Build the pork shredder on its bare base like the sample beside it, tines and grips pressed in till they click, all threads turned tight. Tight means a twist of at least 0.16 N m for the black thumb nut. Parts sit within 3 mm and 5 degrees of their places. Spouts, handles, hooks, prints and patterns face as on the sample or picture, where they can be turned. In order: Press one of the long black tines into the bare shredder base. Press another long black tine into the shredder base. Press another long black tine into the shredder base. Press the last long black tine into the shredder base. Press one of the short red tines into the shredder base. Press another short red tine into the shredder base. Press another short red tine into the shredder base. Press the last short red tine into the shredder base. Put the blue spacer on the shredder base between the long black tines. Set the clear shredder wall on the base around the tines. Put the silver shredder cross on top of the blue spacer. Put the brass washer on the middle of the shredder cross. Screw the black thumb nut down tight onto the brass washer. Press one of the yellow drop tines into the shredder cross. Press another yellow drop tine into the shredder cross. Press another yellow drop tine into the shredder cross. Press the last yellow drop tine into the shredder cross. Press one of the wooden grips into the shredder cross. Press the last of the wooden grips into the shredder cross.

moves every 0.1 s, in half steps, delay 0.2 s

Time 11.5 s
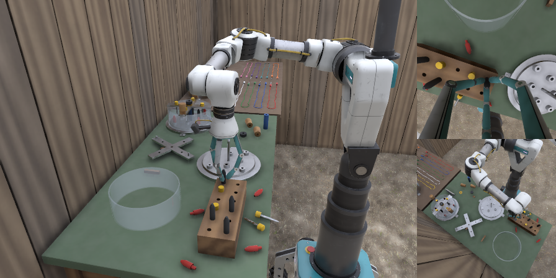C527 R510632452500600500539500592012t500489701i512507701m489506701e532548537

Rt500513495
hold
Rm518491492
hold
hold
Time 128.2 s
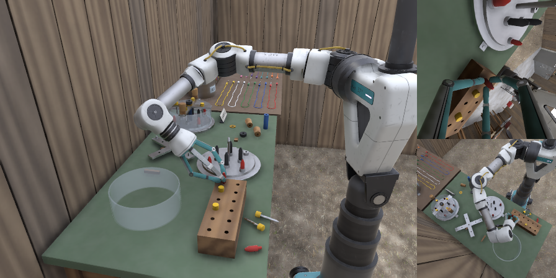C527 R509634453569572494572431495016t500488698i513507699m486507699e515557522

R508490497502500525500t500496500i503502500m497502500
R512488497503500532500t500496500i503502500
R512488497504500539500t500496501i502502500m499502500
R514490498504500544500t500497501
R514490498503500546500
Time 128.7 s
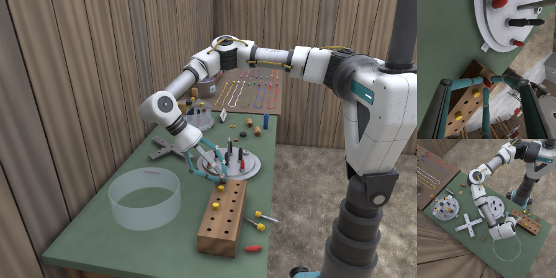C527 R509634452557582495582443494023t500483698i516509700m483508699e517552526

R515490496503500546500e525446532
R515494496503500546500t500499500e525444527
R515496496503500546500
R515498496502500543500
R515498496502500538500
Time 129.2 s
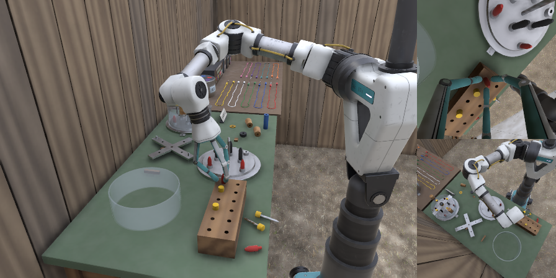C527 R510633452526597498596474493026t500481699i517509700m483509699e522540533

R512498497501500531500
R508498497501500522500
R505498498501500512500
hold
hold
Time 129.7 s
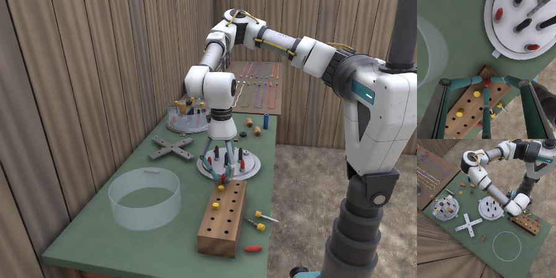C527 R510633452501600499600499493026t500480699i517509700m483509699e526532535

Rt500502500i497499500m502499500
Rt500504500i495498500m504498500
Ri496498500
Rt500504500i496497500m504498500
Rt500504500i496497500m504498500
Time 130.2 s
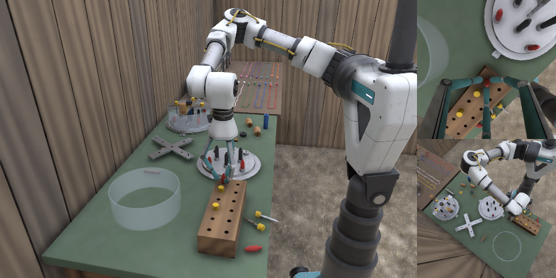C527 R510633452500600500600500493019t500483699i513508700m486508699e526531535

Rt500504500i496497500m504498500
Rt500504500i499500500m500500501
Rt500504499i493497498m506497498
Rt500508496i487493494m513492494
Rt500512495i482489491m519489491
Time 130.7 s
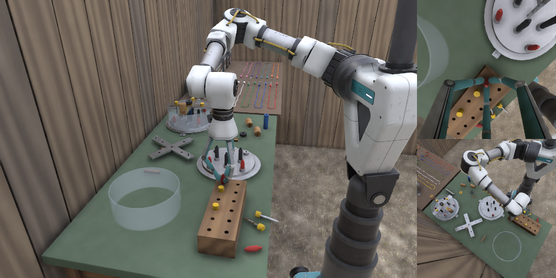C527 R510633452500600500600500493013t500488700i511506700m488507700e526531535

Rm518490492
Ri483491493
Rm517491493
hold
hold
R501484498
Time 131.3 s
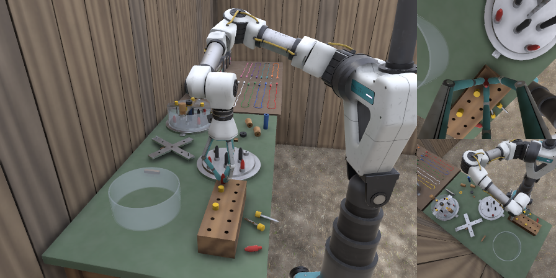C527 R510634452500600500600499493010t500488698i509505699m490506699e526531535

R500468500
R500456509
R500454524
R500464553
R498476581e552502577
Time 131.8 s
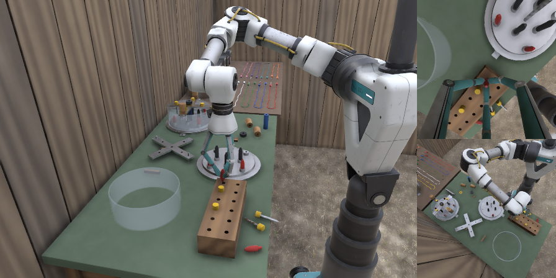C527 R510629453500600500600500493010t500488698i509505699m490506699e527530536

R496486604
R494488616
R493488620
R493488620
R494488621e588528585
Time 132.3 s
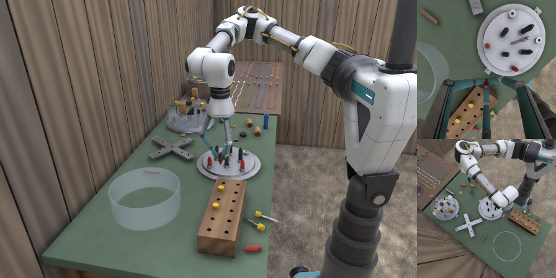C527 R509624476500600499600500493010t500488698i509505699m490506699e542532556

R494488621
R493486620
R494490618
R493494616
R494504608
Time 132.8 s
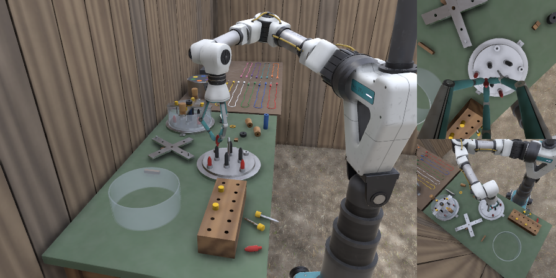C527 R507622500500600499600499493010t500488698i509505699m490506699e558537570

R496524584
R497544558
R499552530
R499544511
R502526501
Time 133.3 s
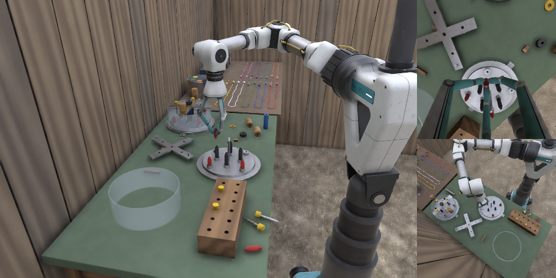C527 R506627520501600499600499493010t500488698i509505699m490506699e572546579

hold
hold
hold
R504506497
R504516497
R505526498
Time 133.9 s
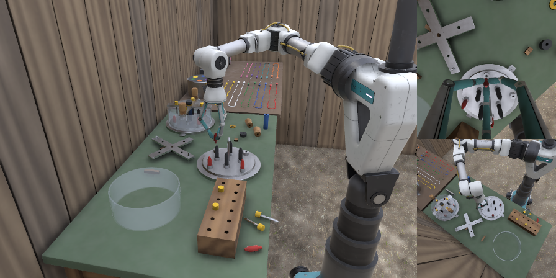C527 R506632521501600500600499493010t500488698i509505699m490506699e572548579

R504526500
R503522499t500511496m518491492
R503514499
R501510498
R503508499
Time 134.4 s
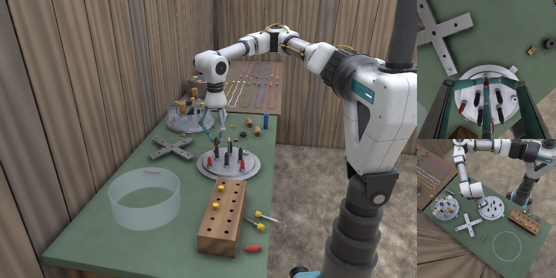C527 R506637521501600500600499493010t500488698i509505699m490506699e572550579

R502508496
R502508496
hold
hold
R503498499
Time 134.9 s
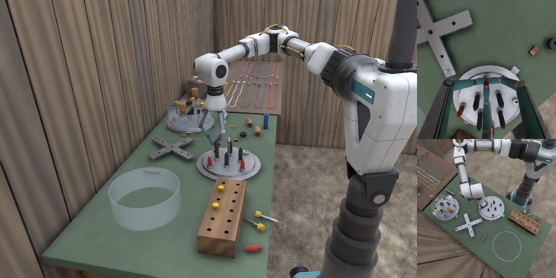C527 R506640521501600500600499493010t500488698i509505699m490506699e571550579

hold
hold
R501502498t500517494i476487489m525487488
R502504496t500513495i480490491m520489491
R502504496500502500500t500504499i493496498m507496498
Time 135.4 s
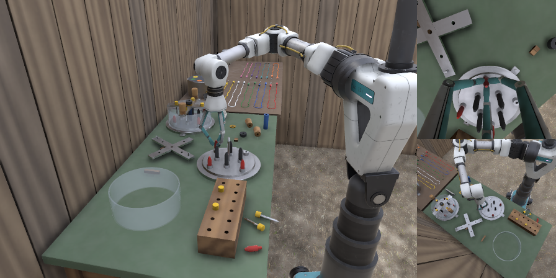C527 R506640521501600500600499493010t500488698i509505699m490506699e571551579

Rt500499500i501500500m499500500
R503498499t500498500i501501500m499501500
Rt500498500i501501500m499501500
Rt500498500i502501500m498501500
Rt500497500i503501500m497501500
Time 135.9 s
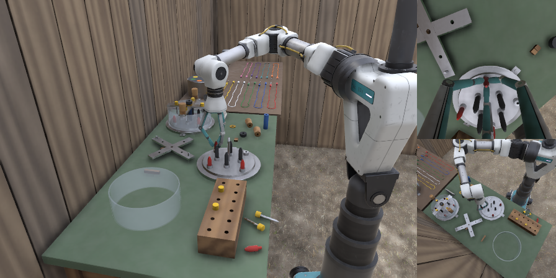C527 R506641521501600499600499492013t500487698i511506700m488507699e571551579

Rt500498500i504502500m497501500
Ri503502500m498501500
Rt500499501m499501500
Ri501501500
R501492498t500499501
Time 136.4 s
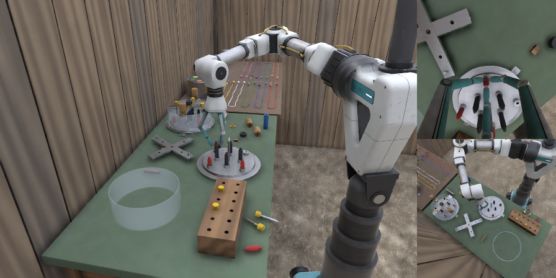C527 R506641521501600499600499492022t500483699i515509700m485509699e571551579

R501486498t500499500
R500482496
R500484496
R500490496502500501500
hold
hold
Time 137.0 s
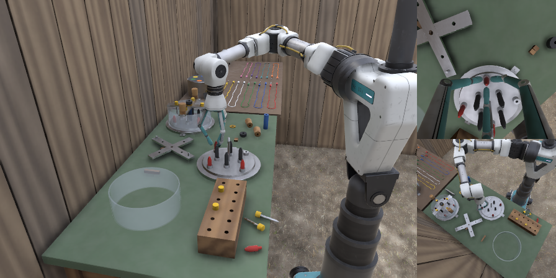C527 R506638521501600499600499492023t500482699i516509700m485509700e571550579

Rt500502500i497499500m502499500
Rt500505500i495497500m504498500
Rm504498500
Rt500505500i495497500m504497500
Rt500505500i495497500m504497500
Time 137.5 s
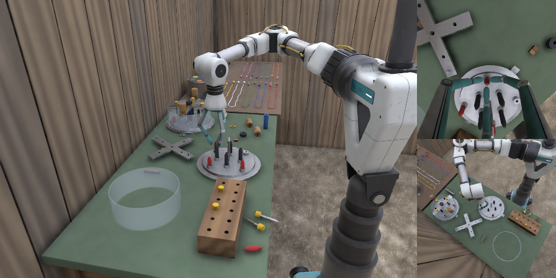C527 R506638521500600500600500492016t500485699i512507700m487507700e571550579

Rt500505500i495497500m504497500
Rt500501500i498499499m501500499
Rt500507497i488493495m511494495
Rt500516493i478488489m521488490
Rt500521490i472484485m528484486
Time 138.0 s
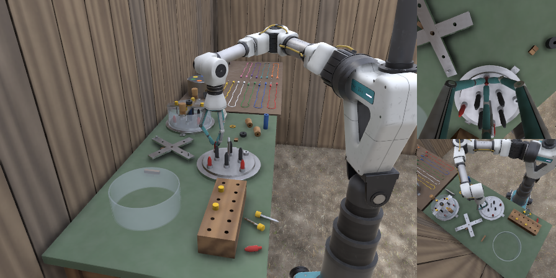C527 R506638521500600500600500492009t500490700i509505700m489506700e571550579

Rt500520492
R502502496t500518492
R501508498t500518493
R503512499
R503516499
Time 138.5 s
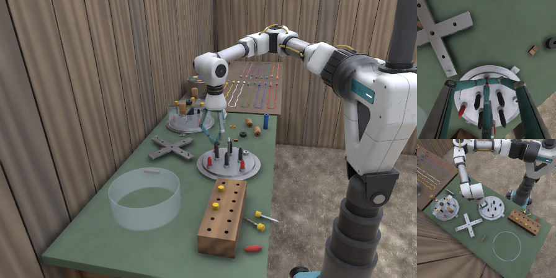C527 R506638521500600500600500492005t500492698i507504699m491505699e571550579

R503520499
R501524498
R502528496
R503530499
R503530499
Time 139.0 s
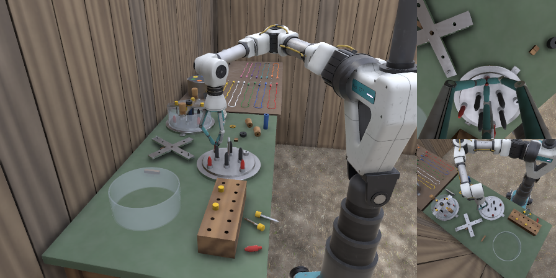C527 R506639521500600500600500492005t500492698i508505698m491505698e571550579

hold
hold
R503514499
R503500499t500514495i479488492m520488492
R503498499t500505499i493496498m507496498
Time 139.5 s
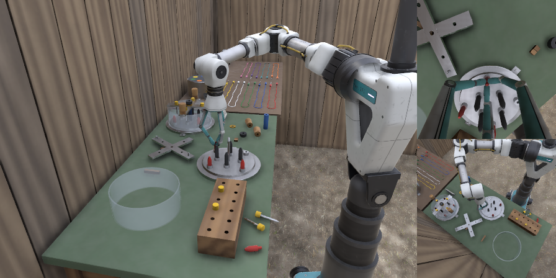C527 R506639521500600500600500492006t500492697i509505698m492506698e570551579

Rt500499500i501500500m500501500
R504500497t500499500i501500500m499500500
Rt500498499i502501499m499501499
Rt500498500m499501500
Rt500498500i502501500m498501500
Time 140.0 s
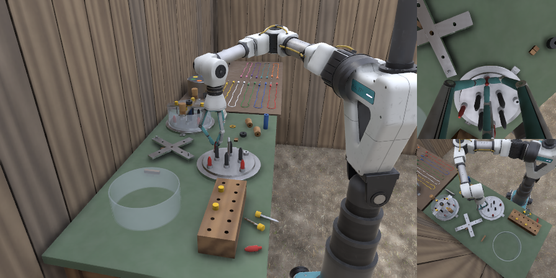C527 R506639521500600500600500492010t500490698i511506699m490507698e571551579

hold
Rt500499500m499500500
Rt500497501i502501501m499500501
Rt500496502m498500501
hold
Rt500498500i501501500
Rt500499500m499501500
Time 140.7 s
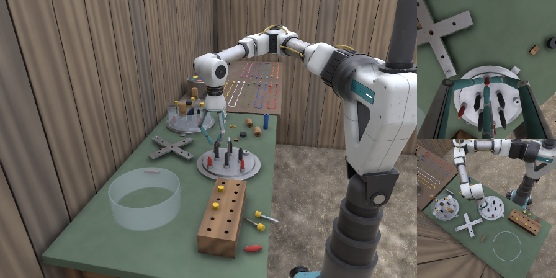C527 R506639521500600500600500492017t500486699i513508699m487508699e571551579

R504496497t500497500i502501500m497502500
R504482497i503501500
R502462496t500498500
R503432495t500499500i501501500
R503408488
R507400470500504500500e496470494
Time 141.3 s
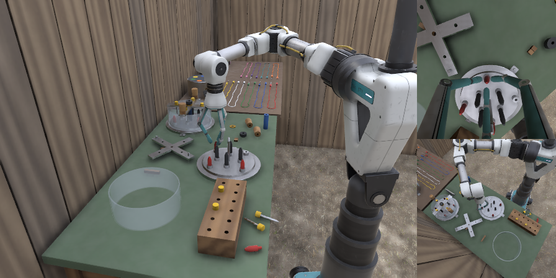C527 R506635521500600500600500492025t500481699i517509699m484510699e571550579

R514408447500510500500e485462489
R519436416500516500500
R524466392500522500500
R526494378500524500500
R529510372500526500500e425462448
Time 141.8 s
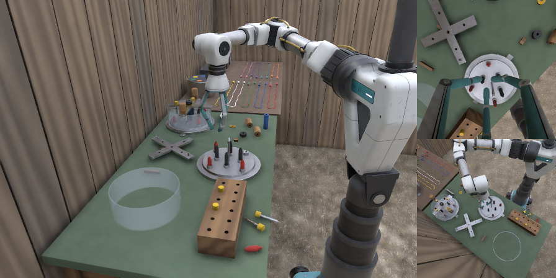C527 R508617508499600500599501484026t500481699i517510699m483510699e566542576

R529516370500524500500
R530518373498526499500
R529518372498526499500
R529520372498526499500
R529518372498526499500e420472406
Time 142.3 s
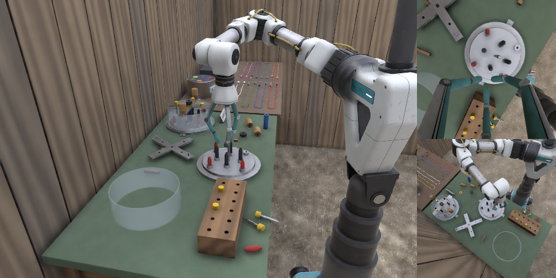C527 R513620483500600501594500467026t500481699i517510699m483510699e551534564

R531518371498526499500
R529518372499526502500
R529518372499524502500
R529520372497524501500
R529518372498526499500e447490381
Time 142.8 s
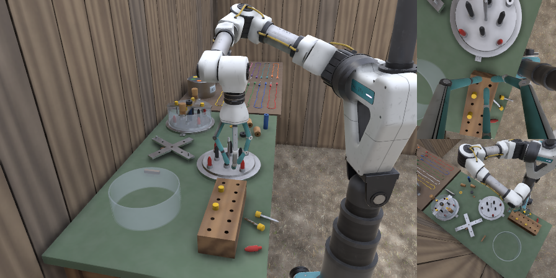C527 R519624456500600501586501449026t500481699i517510699m483510699e532528542

R530518373498526499500
R529518372500526500500
R530518373500524500500
R529518372497524501500
R528518374497524501500
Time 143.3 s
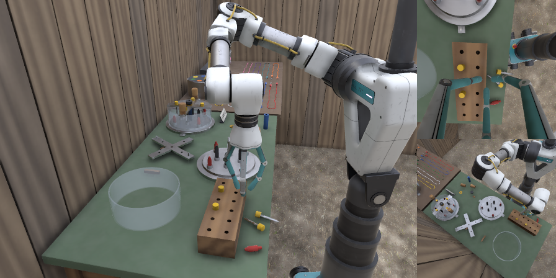C527 R525629425500600501573501432026t500481699i517510699m483510699e518526507

R528522378497524501500
R523536398500520500500
R518548423499516502500
R512552455
R506544478497504501500
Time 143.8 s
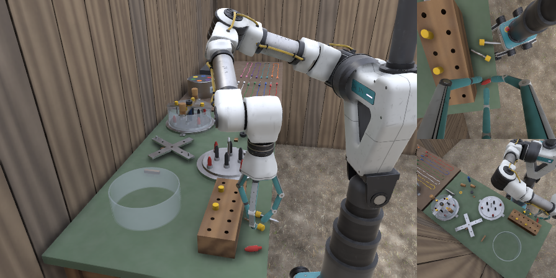C527 R530635402500600501562501422026t500481699i517510699m483510699e516528485

R503528493
hold
R503502499
hold
hold
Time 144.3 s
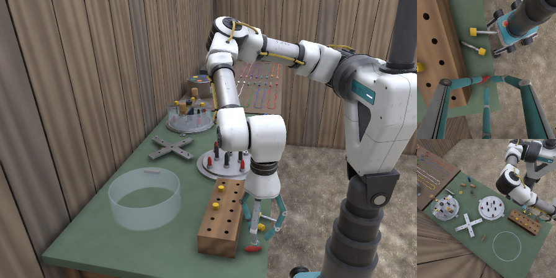C527 R531642398500600500560500420026t500481699i517510699m483510699e515533477

R501512498
R501526498
R503536499
R503536499
R504530497
R504524497
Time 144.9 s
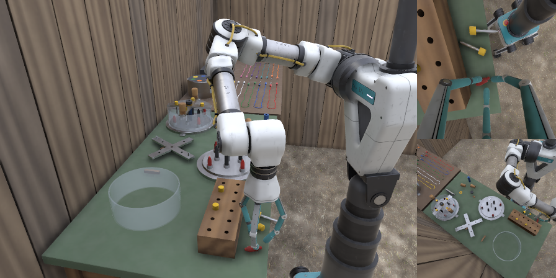C527 R530646398500600500560500420026t500481699i517510699m483510699e514535477

R501514498
hold
hold
R503500499t500503500i498499500m502499500
Rt500505500i496498500m504498500
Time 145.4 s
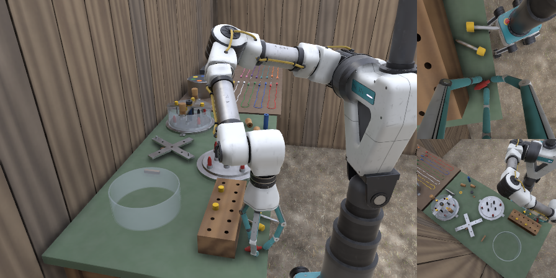C527 R530651398500600500560500420026t500481699i517510699m483510699e514538475

Rt500505500i496498500m504498500
Rt500503500i496498500m504498500
Rt500504499i496497499m505497499
Ri496497498m505497498
Rm504497498
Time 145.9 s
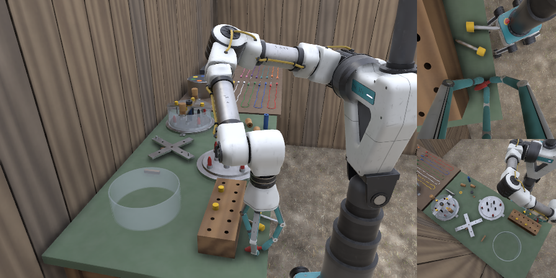C527 R531651398500600500560500420017t500486700i513508700m487508700e514538475

hold
hold
R501482498
R501462498
R499432502e509458519
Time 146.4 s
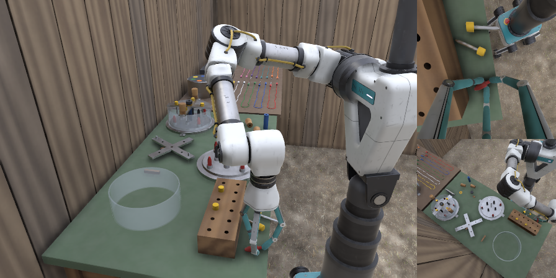C527 R531651398500600500560500420016t500486699i512507699m488507699e514538475

R498410510500496500500
R485400528500490500500
R472406551500484500500
R456432576501476498500
R446458596503470499500
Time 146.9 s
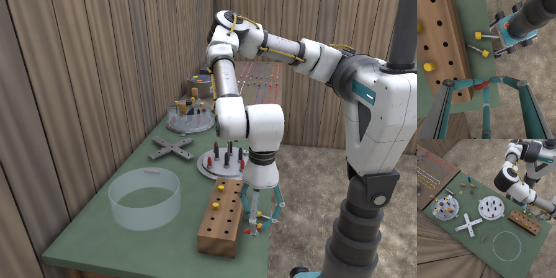C527 R528633402500600499564500423016t500486699i512507699m488507699e516528485

R439482606502466501500
R438494610502464501500t500504498
R437498612500464500500i496499499
R437500612502464501500m504497498
R437500612502464501500t500503499i496498499
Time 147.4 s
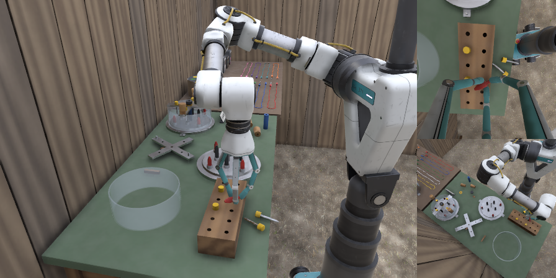C527 R516628423500600500579500439016t500486699i512507699m488507699e517528505

R440502611502464501500e531518600
R438500610502464501500
R438500610502466501500
R438500610502466501500
R436500609500464500500
